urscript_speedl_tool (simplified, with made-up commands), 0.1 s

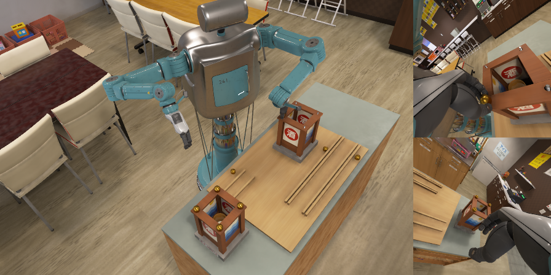R -182 945 884, 0 100 0, 42 0 -91, 46, tips 15 16 124, 21 77 125, 5 77 125. L 266 1048 1107, 0 100 0, -30 0 -96, 17, tips 16 -31 124, 23 -65 125, 6 -63 124. Base. Camera 2101, -7 73 68, 100 10 0

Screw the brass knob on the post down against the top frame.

right: speedl(in_tool([0.000, 0.000, 0.000, 0.00, 0.00, 0.00]), a=5)
right: rq_move(133)
right: set_thumb([0.000, 0.000, 0.000])
right: set_index([0.000, 0.000, 0.000])
right: set_middle([0.000, 0.000, 0.000])
left: speedl(in_tool([0.000, 0.000, 0.000, 0.02, 0.01, 1.11]), a=5)
left: rq_move(248)
left: set_thumb([-0.001, 0.040, 0.010])
left: set_index([0.000, -0.020, 0.000])
left: set_middle([0.000, -0.021, 0.000])
set_base([0.000, 0.000, 0.00])
